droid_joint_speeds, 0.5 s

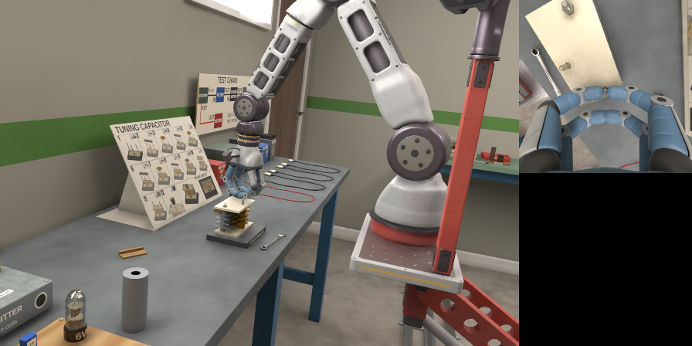R joints 10 28 124 0 28 11, 684 -78 92, 1 0 -100, 93 -36 1, 4, tips 19 -10 131, 18 10 132, -18 5 129, -18 -5 129. Torso joints 482. Base. Camera 281 1070 442, 29 -93 -22, -94 -32 9

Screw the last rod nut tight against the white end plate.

[-0.01, -0.01, 0.03, 0.00, -0.02, 0.72, 1.00, 0.000, 0.002, -0.002, 0.000, -0.002, -0.002, 0.000, -0.002, -0.002, 0.000, 0.002, -0.002, 0.000, 0.000, 0.000, 0.000]
